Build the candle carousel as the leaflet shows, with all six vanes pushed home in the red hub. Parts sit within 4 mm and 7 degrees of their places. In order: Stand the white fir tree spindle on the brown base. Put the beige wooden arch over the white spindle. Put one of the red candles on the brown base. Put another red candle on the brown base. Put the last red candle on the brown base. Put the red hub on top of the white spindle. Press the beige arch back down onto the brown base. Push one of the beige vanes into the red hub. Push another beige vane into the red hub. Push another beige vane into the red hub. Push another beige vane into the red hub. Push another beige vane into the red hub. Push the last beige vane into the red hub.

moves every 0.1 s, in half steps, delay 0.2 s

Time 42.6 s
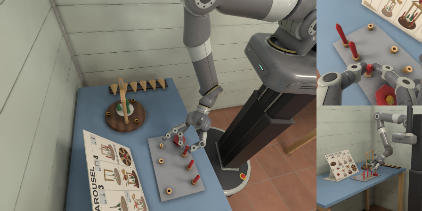C549 R544669336468571437411500545006t500485675i530607670m500514677r470609668e529529379

R484434506500508500500i500495502r500494504e519426508
R462430513500520500500i500497501r500495503e523420515
R440432521500530500500i500497501r500494503e526418522
R425440528500536500500e529426525
R418450536500538500500e529436523
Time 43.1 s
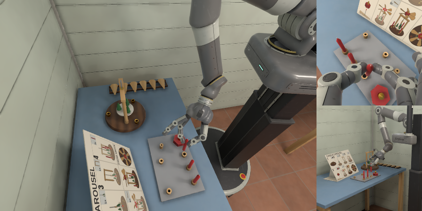C549 R540654338464571440414500551006t500485675i530597675m500514677r470599674e534511380

R418458545500538500500e525446521
R419464549500538503500e521456516
R419472556500538503500
R420482561500538500500
R423492564500540500500
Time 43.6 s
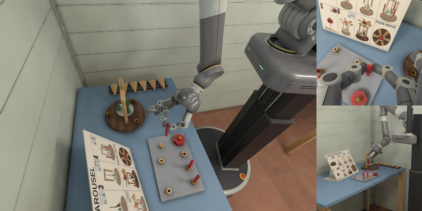C549 R518641349445571456437500578006t500485675i530595676m500514677r470595676e541494386

R425502567501540502500
R428518567501538502500e489516496
R431532567501538502500
R436548561501538502500
R442562553503536500500
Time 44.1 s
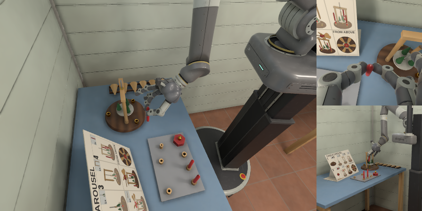C549 R496640367433571478469500595006t500485675i530595676m500514677r470595676e542493389

R460570536502524499500
R478568518500512500500
R494548508
R500524503
R503508500
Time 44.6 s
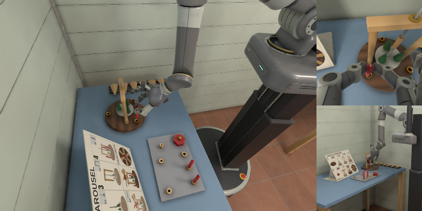C549 R483656380430571496495500600006t500485675i530595676m500514677r470595676e534509389

hold
hold
R499502498503500500500
R497506497504502499500
R497510497506502498500
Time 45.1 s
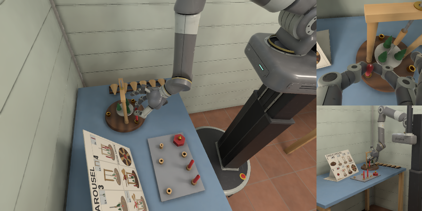C549 R483660380429571496495500600006t500485675i530595676m500514677r470595676e533512389

R499510498506500498500
R500512500
R502512499e497512490
R500512500e496512493
R500510500e497512497
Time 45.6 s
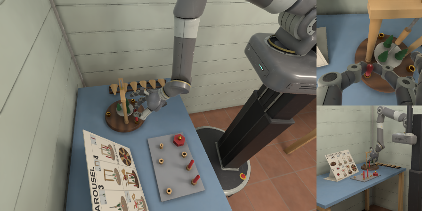C549 R483662380430572500495496600006t500485675i530595676m500514677r470595676e532514386

R501510502
R501510502
R500512500
R500512500t500515494m500475488
Rt500504498m500492497
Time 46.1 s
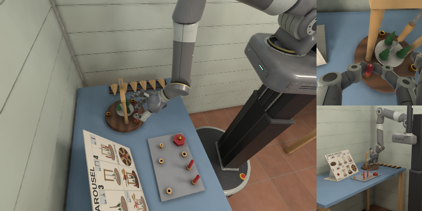C549 R483665380430572500495496600006t500485674i530595676m500514677r470595676e532517385

Rt500499500m500501500
Rt500498500m500502500
Rt500497500m500503500
Rt500496500i500502499m500503500r500502499
Rt500492500i500515492m500507500r500514492
